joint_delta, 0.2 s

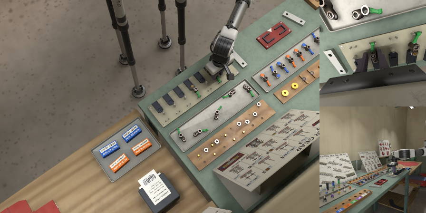R joints -80 88 95 128 -85 -87 -61, 602 102 887, 0 -1 -100, 22 -97 0, 27. Torso joints 669. Base. Camera 1161 -326 2236, -36 10 -93, 40 92 -5

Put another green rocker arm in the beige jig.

R500507483497484492504500 B500500500
